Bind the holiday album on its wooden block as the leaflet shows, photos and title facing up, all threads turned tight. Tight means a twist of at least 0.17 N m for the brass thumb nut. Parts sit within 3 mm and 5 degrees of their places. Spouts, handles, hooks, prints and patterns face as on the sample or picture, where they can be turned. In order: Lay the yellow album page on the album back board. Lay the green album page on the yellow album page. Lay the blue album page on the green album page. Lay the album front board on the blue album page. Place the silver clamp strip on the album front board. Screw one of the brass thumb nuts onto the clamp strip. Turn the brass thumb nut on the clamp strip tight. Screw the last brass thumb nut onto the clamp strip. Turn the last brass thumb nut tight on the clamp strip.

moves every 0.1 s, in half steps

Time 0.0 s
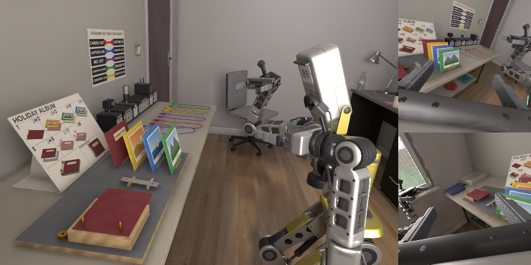C520 R554550526436507424424507565110e578613593 L555559423448509585585499552110e588626369

hold
R500496500 L500496500
R500488500e500488500 L500488500e500488500
R500474500e500474500 L500474500e499474502
R500462500e500462500 L500462500e499462502
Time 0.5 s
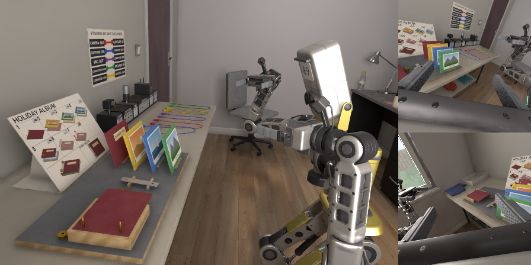C520 R554545526436507424424508565110e578610593 L555555423448509585585499552110e588622368

R500454500e500452500 L500454500e501454498
R500448500e498446501 L500448500e502446494
R500452500e498450499 L500452500e501450496
R500458500e500458500 L500456500e500458500
R500458500e500460500 L500458500e499460502
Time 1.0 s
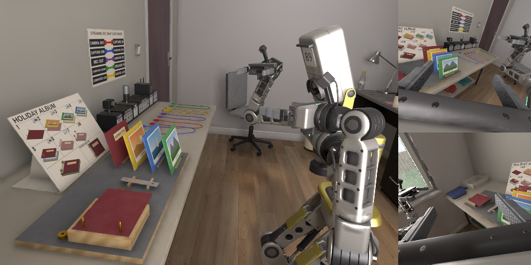C520 R554533526436507424424508565110e578597593 L554542423448509585586499552110e588610368

R500454500e500456500 L500456500e500456500
R500456500e500456500 L500456500e500456500
R500458500e500458500 L500458500e500458500
R500460500e500460500 L500460500e500460500
R500460500e500460500 L500460500e500462500
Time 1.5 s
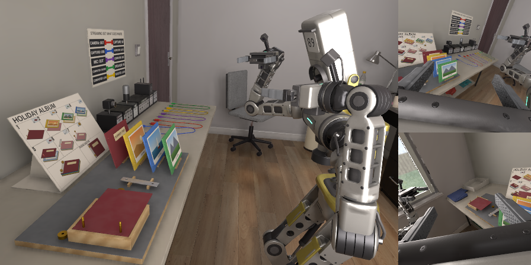C520 R554522526436507424424508565110e578585593 L554532423448509585585499552110e588598368

R500460500e500460500 L500460500e500460500
R500462500e500462500 L500462500e499462502
R500462500e500462500 L500462500e499462502
R500464500e502464501 L500462500e499464502
R500470500e504472499 L500470500e498472506
